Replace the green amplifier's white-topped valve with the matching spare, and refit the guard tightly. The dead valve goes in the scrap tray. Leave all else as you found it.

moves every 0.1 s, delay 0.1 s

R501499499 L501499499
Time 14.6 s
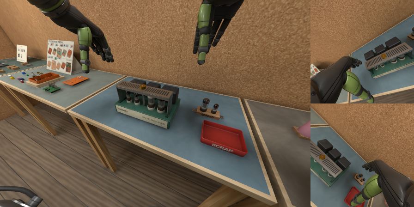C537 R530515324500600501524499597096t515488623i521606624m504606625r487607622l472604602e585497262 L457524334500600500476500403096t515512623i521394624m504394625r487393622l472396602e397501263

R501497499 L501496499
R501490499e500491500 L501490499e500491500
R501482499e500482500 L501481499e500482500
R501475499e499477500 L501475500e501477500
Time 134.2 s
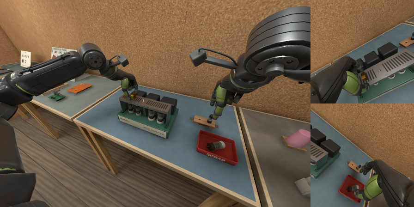C537 R551555315500600500541500591053t515513624i524580625m507581625r490541566l479539559e611520262 L474568356515599492460499408024t515480624i515426625m506457574r490459566l479461560e393541298

L504499497508501517500e515483508
L504499497508501517500e516486509
L505499497508500517500
L504500497507500517500
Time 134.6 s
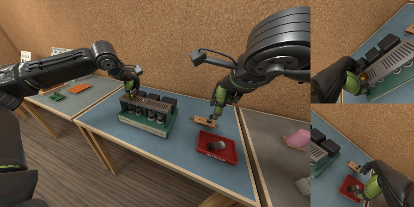C537 R551555315500600500541500591053t515513624i524580625m507581625r490541566l479539559e611520262 L474568356490599504459500409024t515480624i515426625m506457574r490459566l479461560e399535301

L504500497507500517500
L504500497508500517500
L504500497508500517500
L504500497508500517500
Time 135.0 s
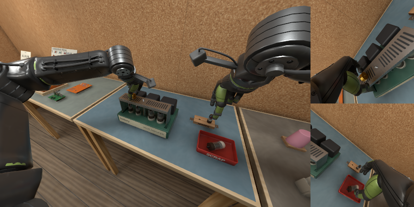C537 R551555314500600500541500591053t515513624i524580625m507581625r490541566l479539559e610520262 L475568355465593515460500409024t515480624i515426625m506457574r490459566l479461560e407530306

L504501497508500517500e523486507
L504502497507500517500
L503501497507500516500
L502501498506500514500
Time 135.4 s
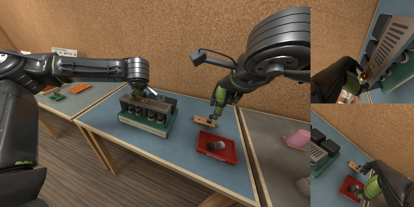C537 R551555314500600500541500591053t515513624i524580625m507581625r490541566l479539559e610520262 L476568355443579525460500408024t515480624i515426625m506457574r490459566l479461560e416524309

L501500498504500509500
hold
L500499499
hold
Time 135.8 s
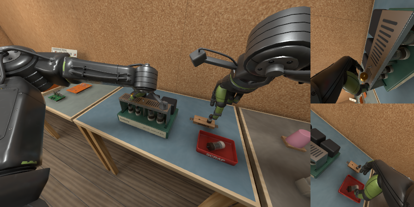C537 R551555314500600500541500591053t515513624i524580625m507581625r490541566l479539559e610520262 L476568355435571528460500408024t515480624i515426625m506457574r490459566l479461560e422522310

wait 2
Lt500496500i500504500
L500499500
Lt500496500i500504500
Lt500496500i500504500
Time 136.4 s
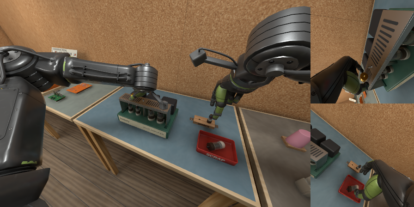C537 R551555314500600500541500591053t515513624i524580625m507581625r490541566l479539559e610520262 L476568355435571528460499408020t515477624i515429625m506457574r490459566l479461560e422522310

Li500504500
Lt500497500i500504500
Lt500496500i500504500
Li500499500
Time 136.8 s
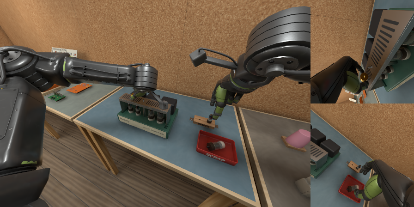C537 R551555314500600500541500591053t515513624i524580625m507581625r490541566l479539559e610520262 L476568355435571528460499408014t515474624i515433625m507457574r490459566l479461560e422522310

Lt500498499i500503499
Lt500492498i501510498m500500498r500500498l500500498
Lt501487496i502517495m500500497r500500497
Lt501485496i502517495m500500497l501500497
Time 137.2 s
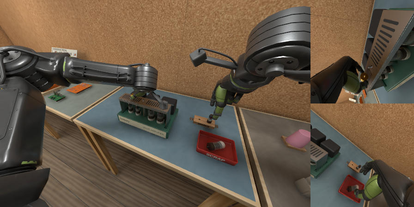C537 R551555314500600500541500591053t515513624i524580625m507581625r490541566l479539559e610520262 L476568355435571528460499408012t515472624i515434625m507457573r490459565l479461559e422522310

Lt502483495m500500497r500500497
Lm500500497r500500497l501499497
Lm500500497
L500496499499500497500m500500497r500500497l500500498
L500492499497500493500i503516495m500500497l500500498
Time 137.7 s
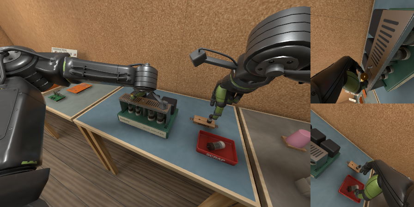C537 R551555314500600500541500591053t515513624i524580625m507581625r490541566l479539559e610520262 L476568355435571528460499408011t515472624i515435625m507457569r490459562l479460555e422522310

L500490499495500488500
L499490499493500485500m500500497r500499497l500499498
L500491499493500483500
L500493499493500483500e482506493
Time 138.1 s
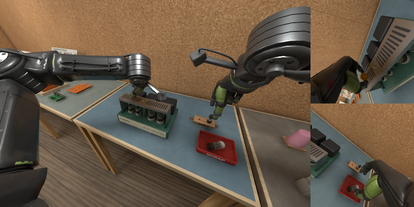C537 R551555314500600500541500591053t515513624i524580625m507581625r490541566l479539559e610520262 L476566355447582523460499409011t516472624i516435625m507457565r490459559l479460553e416524309

L500495499493500483500m500499499r500499498l500499499
L500496499493500483500
L500498499492500483500
L500498499492500483500
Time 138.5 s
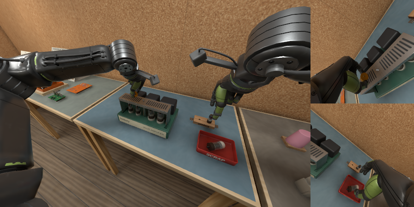C537 R551555314500600500541500591053t515513624i524580625m507581625r490541566l479539559e610520262 L477564354470595513460500409011t516472624i516435625m507456563r490458556l478459551e408528306

L500499499493500484500
L500499499493500484500
L500499499492500483500
L500498499492500483500
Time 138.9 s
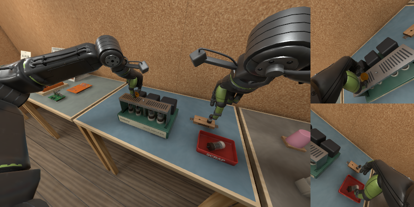C537 R551555314500600500541500591053t515513624i524580625m507581625r490541566l479539559e611520262 L478564354495600502459500409011t515472624i516435625m507456563r490458556l478458551e402534303

L500499499493500484500
L500499499493500484500
L500500499493500483500e487512491
L500500499493500483500
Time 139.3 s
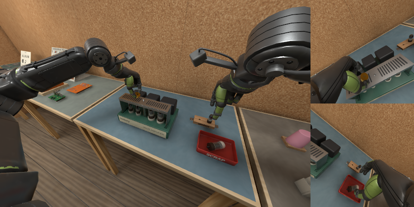C537 R551555314500600500541500591053t515513624i524580625m507581625r490541566l479539559e611520262 L479564354520598491459499409011t515472624i516435625m507456563r490458556l478458551e396540300

L500500499492500483500
L501500499492500483500
L501501499493500484500
L501501499493499484500
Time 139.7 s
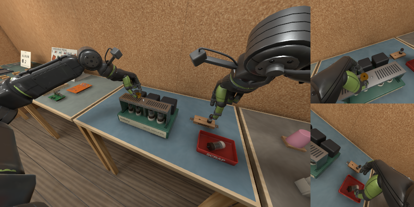C537 R551555314500600500541500591053t515513624i524580625m507581625r490541566l479539559e611520262 L480564353544588480459499409011t515472624i516435625m507456563r490458556l478458551e391545297

L501501499494499485500
L501501499495500488500
L501500498497500493500
hold
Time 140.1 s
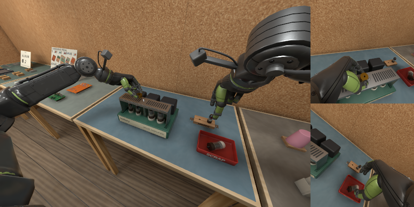C537 R551555315500600500541500591053t515513624i524580625m507581625r490541566l479539559e611520262 L481565353560575474460500408011t515472624i516435625m507456563r490458556l478458551e388550294

hold
L501499499
L501499499
L503499497
L506499496
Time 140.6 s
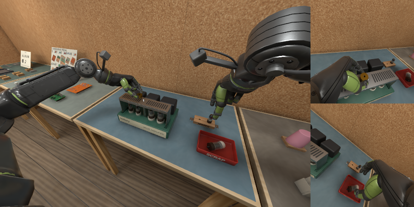C537 R551555315500600500541500591053t515513624i524580625m507581625r490541566l479539559e611520262 L481565353563572472460500408011t515472624i516435625m507456563r490458556l478458551e388551294

L508498495499501501500
L509498494
L509499494
L509500495e502496502
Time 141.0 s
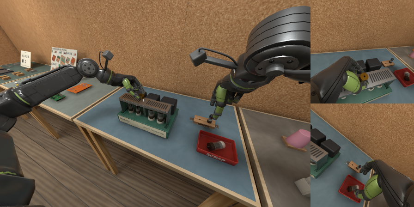C537 R551555315500600500541500591053t515513624i524580625m507581625r490541566l479539559e611520262 L484565351562573471459499409011t515472624i516435625m507456563r490458556l478458551e389550295

L506500496
L503501498499500500500
hold
hold
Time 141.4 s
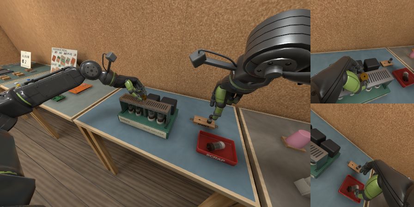C537 R551555315500600500541500591053t515513624i524580625m507581625r490541566l479539559e611520262 L486566350562573471459498409011t515472624i516435625m507456563r490458556l478458551e389550295

hold
L500499498
L500500498
L500501499
L500502499
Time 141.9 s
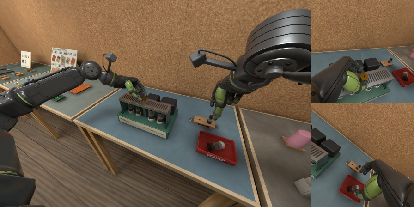C537 R551555314500600500541500591053t515513624i524580625m507581625r490541566l479539559e611520262 L486566350562572470459498409011t515472624i516435625m507456563r490458556l478458551e389550295

L501502499
L501502498
L501502498
L501502499
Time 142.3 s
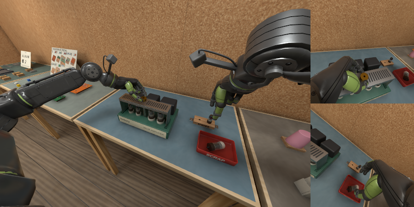C537 R551555315500600500541500591053t515513624i524580625m507581625r490541566l479539559e611520262 L486568350562572470459498409011t515471624i516435625m507456563r490458556l478458551e389551295

L501501499
L501501498
L501501498t503484495m500499500r499499500
hold
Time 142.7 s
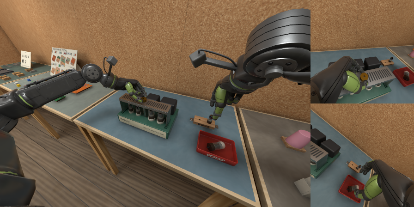C537 R551555314500600500541500591053t515513624i524580625m507581625r490541566l479539559e611520262 L486569350562572470459498409011t515471624i516435625m507456563r490458556l478458551e389551295

L501500498
L501501498
hold
L501498498
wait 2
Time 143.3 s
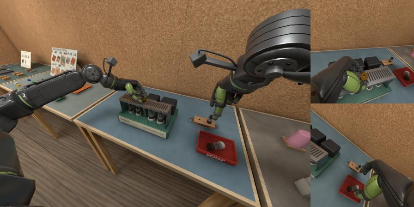C537 R551555314500600500541500591053t515513624i524580625m507581625r490541566l479539559e611520262 L486569350562572470459498409011t516471624i516435625m507455563r490457556l478458551e389551295

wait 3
Lt502492498i501508498
Lt501500500i500501500
Lt500502500i500498500
Lt500504500i500496500
Lt500511500i500490500m500501503r500501502l500501501
Lt500513501i500486500m500502507r500502504l500501504
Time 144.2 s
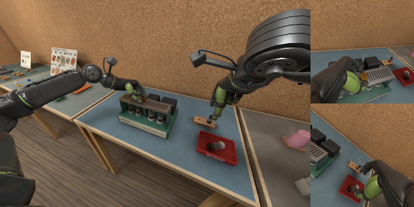C537 R551555314500600500541500591053t515513624i524580625m507581625r490541566l479539559e611520262 L486569350562572470459498409017t515474624i516431625m507455563r490457556l478458551e389551295

L501499499i500490500m500502507r500501503l500501503
Li500496500m499501507r500501506l501501505
Ll501501504
Lm500499503r500501505l500500503
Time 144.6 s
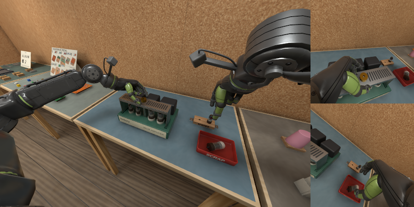C537 R551555315500600500541500591053t515513624i524580625m507581625r490541566l479539559e611520262 L486569350562572470459498409033t515486625i516419625m506457572r490459562l478460556e389551295

Lr500500502l500500502
L501498499m500500501r500500502
L501497498502498503500
L501496497505495506500
L502495497506494510500l501501501
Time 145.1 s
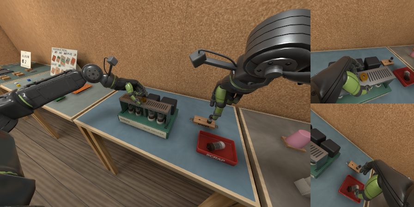C537 R551555315500600500541500591053t515513624i524580625m507581625r490541566l479539559e611520262 L486569350561574472460498408033t515486625i516420625m506457574r490460566l478460559e389551295

L503494497506492513500i499500500
L503494497506491515500
L503494497505491515500
L504494498504491515500
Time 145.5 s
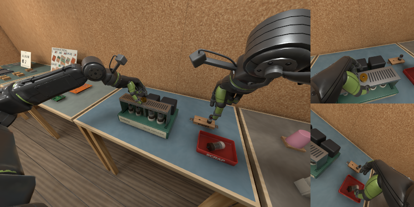C537 R551555315500600500541500591053t515513624i524580625m507581625r490541566l479539559e611520262 L487568350552584483469500405033t515486625i515420625m506457574r490460566l479461560e391546297

L504494498504491516500
L503495498503491516500
L503495498503491516500
L504495498502491516500e524476511
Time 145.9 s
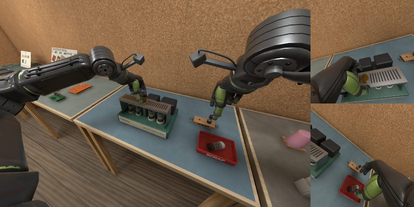C537 R551555315500600500541500591053t515513624i524580625m507581625r490541566l479539559e611520262 L487566350533594494483500402033t515486625i515420625m506457574r490460566l479461560e398538302

L504495498501491515500
L504495498501492515500
L503496499501493513500
L502497499501495509500
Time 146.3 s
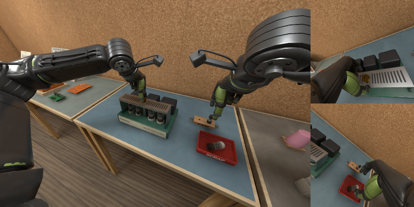C537 R551555315500600500541500591053t515513624i524580625m507581625r490541566l479539559e610520262 L487565350511599499496500400033t515486625i515420625m506457574r490460566l479461560e409529307

hold
L500499498500499501500
hold
hold
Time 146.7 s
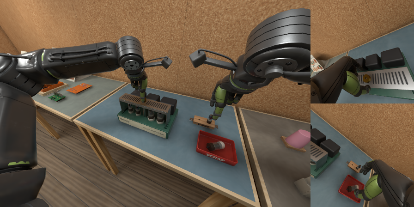C537 R551555314500600500541500591053t515513624i524580625m507581625r490541566l479539559e610520262 L487564350500600501502501400033t515486625i515420625m506457574r490460566l479461560e414526308

Lt500501500i501499500m500500501
Lt499506501i502492501m500499512
Lt499515500i505486501m499485535
Lt500521499i507479499m499463547
Lt500520498i506485499m501442537
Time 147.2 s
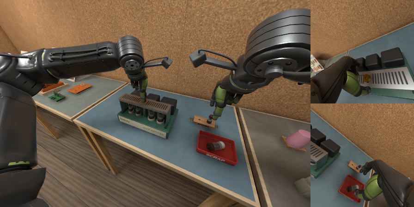C537 R551555314500600500541500591053t515513624i524580625m507581625r490541566l479539559e610520262 L488564350500600500503500400044t515493625i517412626m506456589r490460566l479461560e414526308

Li504489498m501452517
Lm501471502
hold
hold
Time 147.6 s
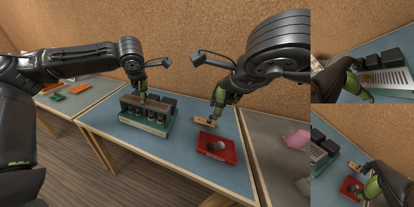C537 R551555314500600500541500591053t515513624i524580625m507581625r490541566l479539559e610520262 L488564350500600500503500400096t515512623i523395624m506398626r490460566l479461560e414526308

L499503499t500491501i500505501m500505500
L499507499500501500500t500490501
L499508499t500491501i500506501m500505500
L499507499t500493500i501505500m500505500
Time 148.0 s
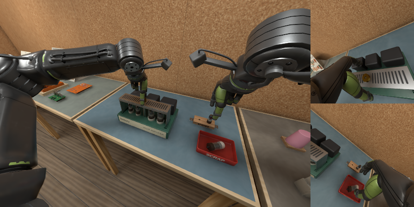C537 R551555314500600500541500591053t515513624i524580625m507581625r490541566l479539559e610520262 L487566350500600500502500400091t515505624i523399625m506399625r490460566l479461560e413527308

L499505499t500493500i501505500m500505500
L499503499t500493500i500504500m500505500
L500501499t500493500i500504500m500505500
Lt500493500i500505500m500505500
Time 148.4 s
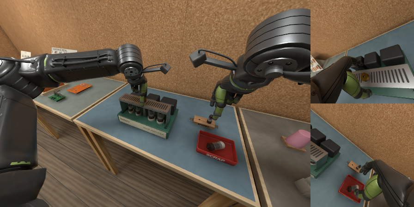C537 R551555314500600500541500591053t515513624i524580625m507581625r490541566l479539559e610520262 L487569350500600500502500400077t515496624i524405625m506404625r490460566l479461560e413528308

Lt500494500m500505500
Lt500495500i500504500m500505500
Lt500495500i500505500m500505500
Lm500505500
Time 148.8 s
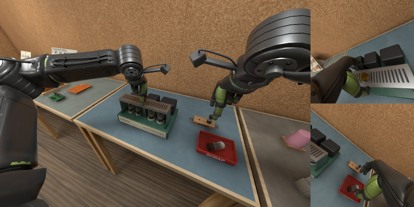C537 R551555314500600500541500591053t515513624i524580625m507581625r490541566l479539559e610520262 L487569350500600500502500400064t515489624i524410625m506410625r490460566l479461560e413528309

Lt500496500i500505500m500505500
Li500505500m500505500
Lt500497500i500505500m501505500
Lt500497500i500505500m501505500
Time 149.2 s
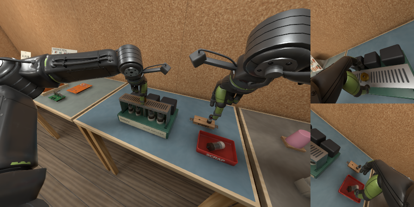C537 R551555314500600500541500591053t515513624i524580625m507581625r490541566l479539559e610520262 L487569350500600500502500400053t515485624i524416625m506417625r490460566l479461560e413528309

Lt500497500i500505500m500505500
Lt500497500i500505500m500505500
Lt500502500i500505500m500505500
Li500505500m500505500
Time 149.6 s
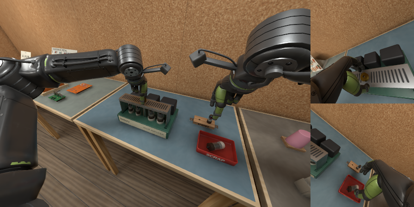C537 R551555314500600500541500591053t515513624i524580625m507581625r490541566l479539559e610520262 L487569350500600500502500400045t515482624i524421626m506422625r490460566l479461560e413528309

Li500505500m500505500
Li500505500m500505500
Li500505500m500505500
Li500505500m500505500
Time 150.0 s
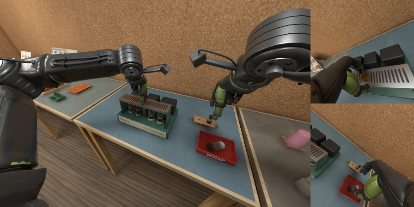C537 R551555314500600500541500591053t515513624i524580625m507581625r490541566l479539559e610520262 L487569350500600500502500400041t515484624i524428626m506428625r490460566l479461560e413528309

Li500506500m500505500
Li500506500m500505500
Li500506500m500505500
Lt500498500i500501499m500501499
